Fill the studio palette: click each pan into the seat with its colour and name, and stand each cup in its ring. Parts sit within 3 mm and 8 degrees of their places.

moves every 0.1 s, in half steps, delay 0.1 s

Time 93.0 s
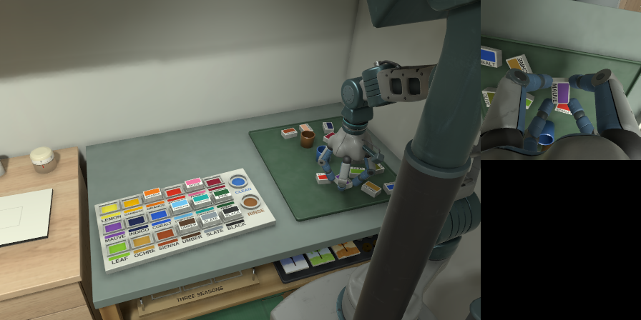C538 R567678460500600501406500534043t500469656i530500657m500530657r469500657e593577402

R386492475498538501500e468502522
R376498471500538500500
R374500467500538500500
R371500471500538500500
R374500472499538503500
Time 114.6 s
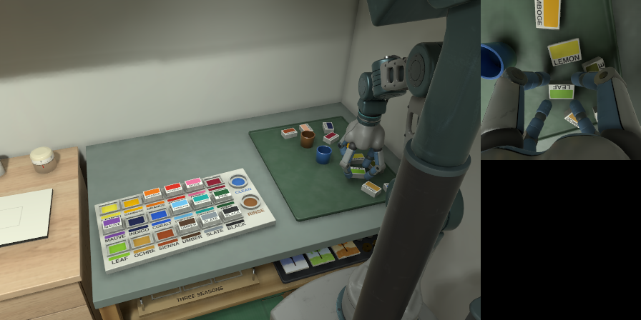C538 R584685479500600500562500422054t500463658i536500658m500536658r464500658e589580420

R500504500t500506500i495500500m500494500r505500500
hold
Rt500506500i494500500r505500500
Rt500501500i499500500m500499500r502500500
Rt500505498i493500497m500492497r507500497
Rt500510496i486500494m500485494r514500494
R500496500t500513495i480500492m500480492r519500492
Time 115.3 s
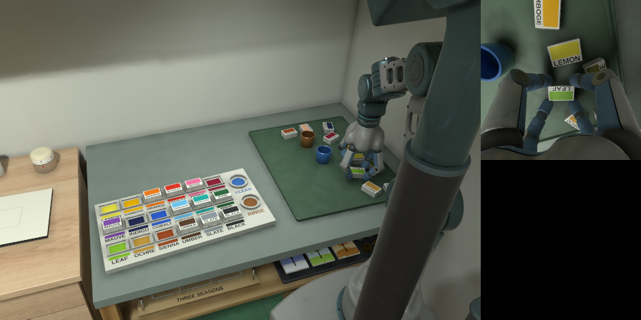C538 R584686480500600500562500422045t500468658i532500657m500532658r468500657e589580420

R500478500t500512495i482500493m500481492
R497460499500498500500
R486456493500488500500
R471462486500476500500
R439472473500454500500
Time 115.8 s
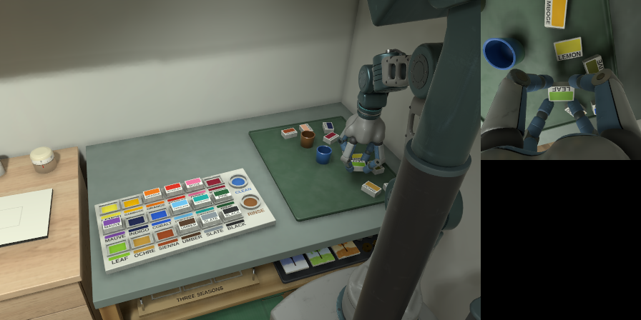C538 R582679479500600500567500426042t500470657i531500657m500531657r469500657e589579416

R410482459500434500500
R389492450500424500500e483496475
R381498447498422501500e482498483
R380500445498422501500
R378500444498422501500
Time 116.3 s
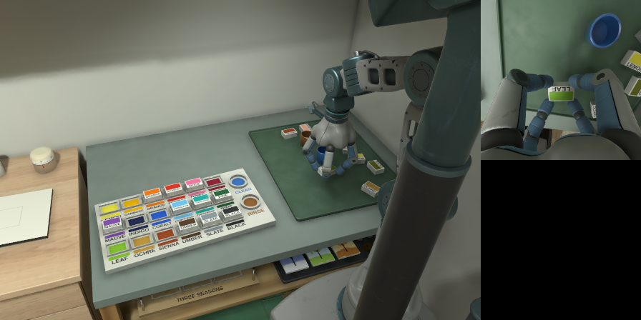C538 R556675467500600500598500479042t500470657i531500657m500531657r469500657e585577409

R378500444500424500500
R380500445500424500500
R378500446498424501500
R378500446498424501500
R378502446498424501500
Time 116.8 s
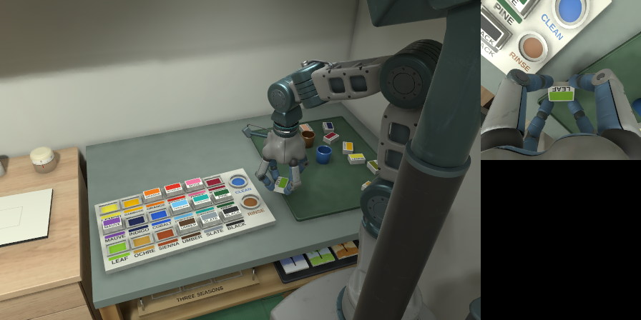C538 R523675451501600500587499549042t500470657i531500657m500531657r469500657e574577409

R380500443498424501500
R378500444500424500500
R378500446501424502500
R380500445499424503500
R380500445498424501500
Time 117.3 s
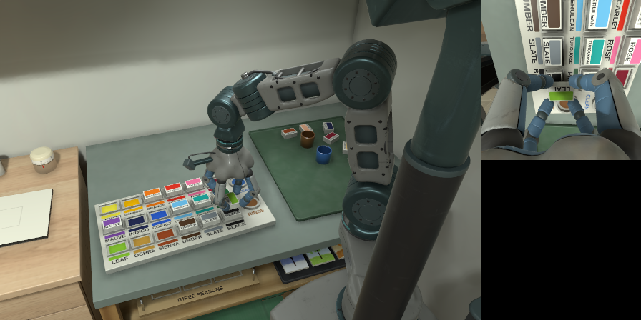C538 R491676436501600500534499594042t500470657i531500657m500531657r469500657e553579412

R378500446500424500500e409524499
R378500444501424502500
R382500445499424503500
R380500445499424503500
R378502446500422500500
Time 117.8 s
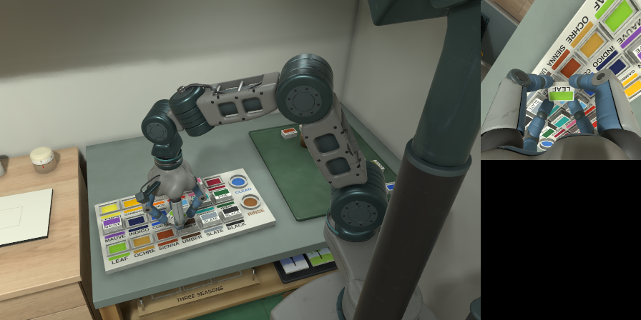C538 R459676421501600500464500593042t500470657i531500657m500531657r469500657e528585411

R381500447501422502500
R394502453501424502500
R415504461501428502500
R442504474501444502500
R463504485499464503500
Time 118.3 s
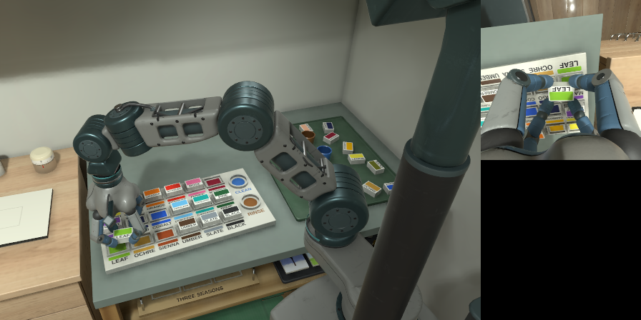C538 R431676408501600500413501549042t500470657i531500657m500531657r469500657e503595404

R484502492498482501500
hold
R500500500501500502500
hold
hold
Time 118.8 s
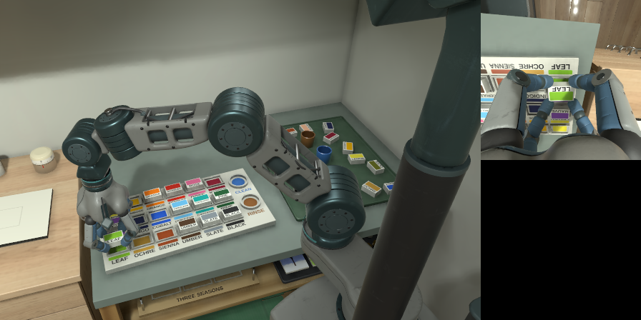C538 R428677407500600500408500538042t500470657i531500657m500531657r469500657e499597403

hold
hold
R502512504500502500500
R502524506500504500500
R502526504
R501520502
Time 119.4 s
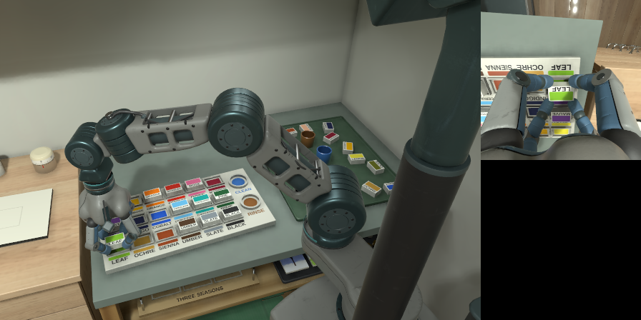C538 R428680408500600500408500540042t500470657i531500657m500531657r469500657e499598403

R500514500
R501512502t500508497i487501495m499486494r514501495
Rt500503499i496500498m500495498r505500498
Rt500499500i501500500m500501500r499500500
Rt500497500i503500500m500503500r497500500
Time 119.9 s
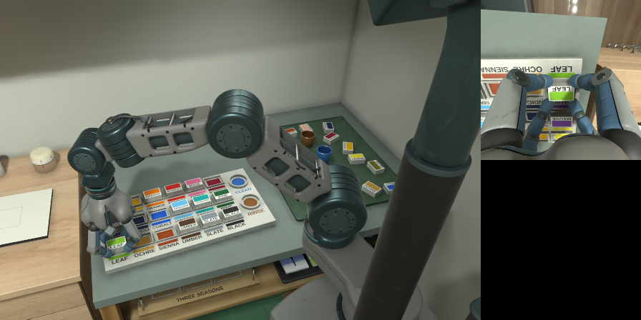C538 R428683408500600500408500540043t500469657i532500657m500531657r468500657e498599404

R500502500t500496500i504500500m500505500r496500500
hold
hold
Rt500498500m500502500
R500496500i501500500r499500500
R500484500
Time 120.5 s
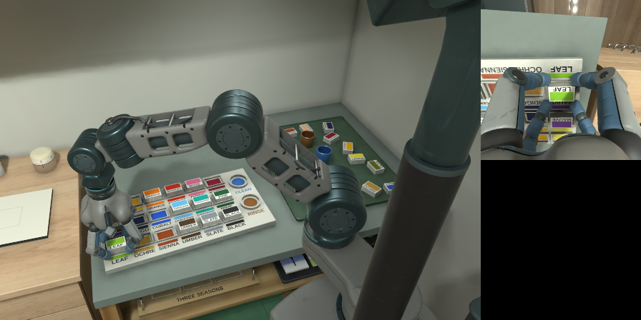C538 R428683408500600500408500540053t500464657i536500657m500536657r464500657e498599404

R500472500t500505500i495500500m500495500r505500500
R500476500t500511500i489500500m500489500r511500500
R500486500500498500500t500511500
Rt500511500i489500500m500489500r511500500
R500500500t500501500i498500500m500498500r502500500
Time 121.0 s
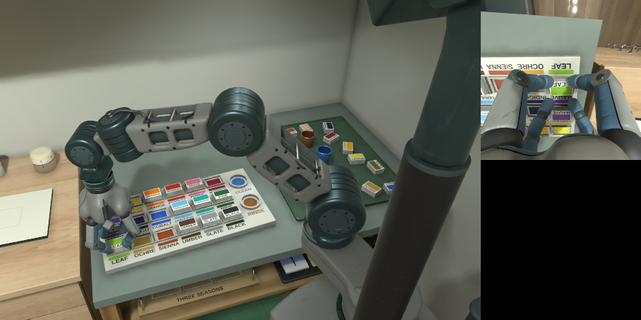C538 R428679408500600500408500539038t500472657i528500657m500529657r472500657e499597403

R500510500t500505498i492500497m500492497r508500497
R500518500t500503500i496500500m500496500r504500500
R500528500m500497501r503500501
R500534500m500499502r501500502e493516503
R500538500t500501500i498500500m500499500r502500500e495520504
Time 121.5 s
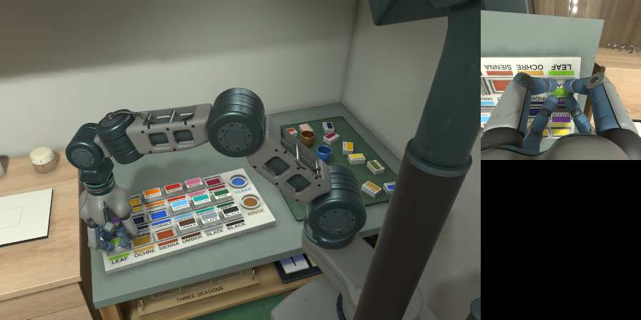C538 R428680408499600500408499539023t500479657i520500656m500521656r480500656e498598404

Rt500506498i491500496m500491496r509500496e494514502
R498524501t500510495i485500492m500485492r515500492
R498504501t500510495i485500492m500484492r515500492
R494488502t500507497i491500495m500490495r509500495
R500474500t500503499m500494497
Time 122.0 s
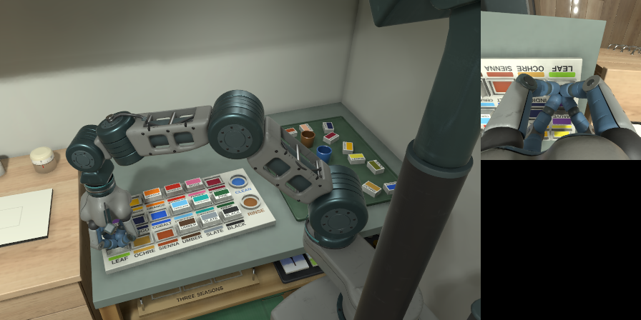C538 R428681408501600500408501539006t500486653i510500652m500512652r490500652e498599404

R500474500t500496501i502500500m500501500r498500500
R498482501t500485504i516500505m500514504r484500505
Rt500478505i525500506m500523505r475500506
Ri523500505m500522505r477500505
Rt500490501m500514502
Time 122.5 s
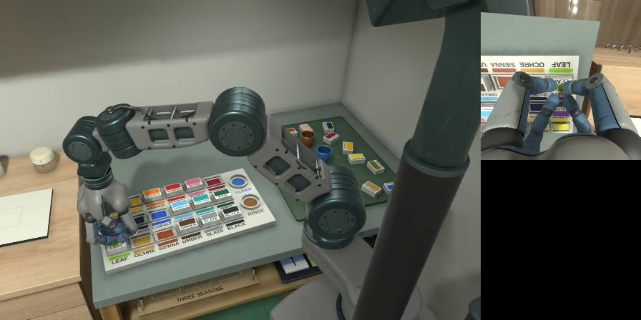C538 R428676408500600500408500539029t500474656i522500655m500522655r478500655e499597403

Rt500496500
hold
Rm500501500
R500490500
R500470500
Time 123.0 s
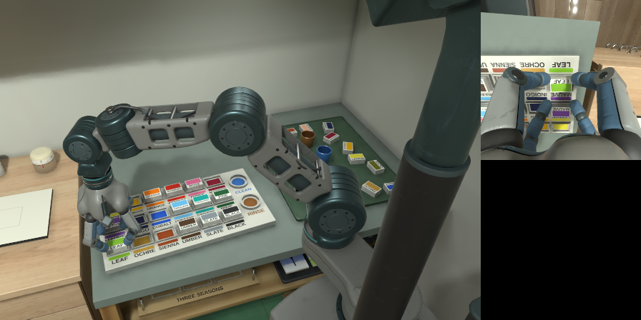C538 R428676408500600500408500539053t500463657i536500658m500536657r464500658e499597403

R507460501500506500500
R522462506502514499500
R549468514502530499500
R581478523499550498500
R606486532498562501500
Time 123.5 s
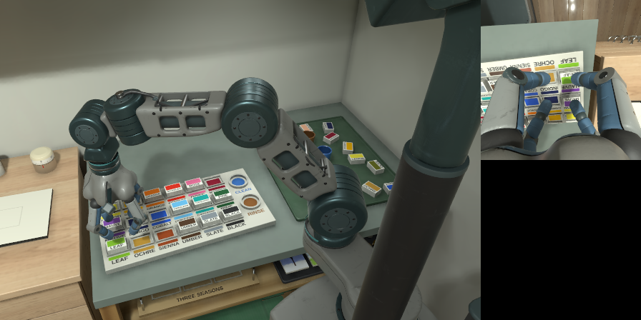C538 R435667410500600501416500554053t500463657i536500658m500536657r464500658e505593404

R621494537500564500500
R627498536499564498500
R627498536499564498500
R628498538499564498500
R628498538499564498500
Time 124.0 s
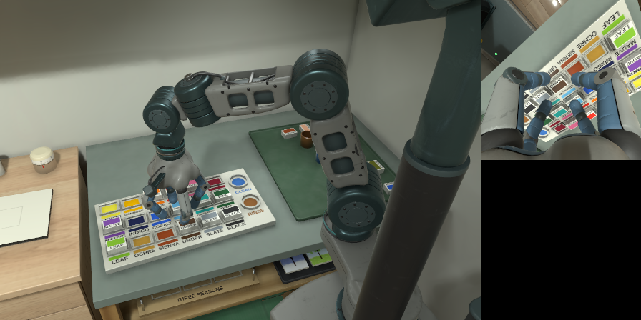C538 R468666420500600501461499592053t500463657i536500658m500536657r464500658e533582408

R628500538500564500500
R628500538500564500500
R628498538499564498500
R626498539499564498500
R626500539499564498500
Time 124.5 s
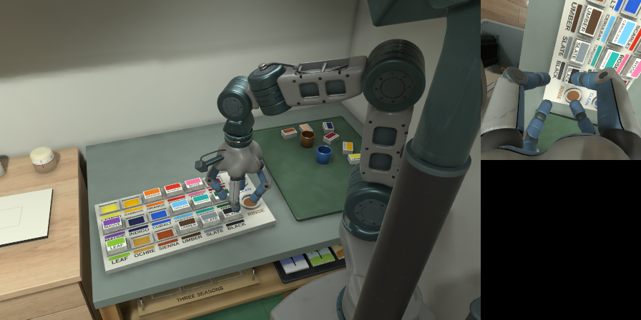C538 R502666431500600501519499598053t500463657i536500658m500536657r464500658e564577408

R628500538499566498500e592500475
R626498539499566498500
R627498536500564500500
R625500537500564500500
R626502539499564498500
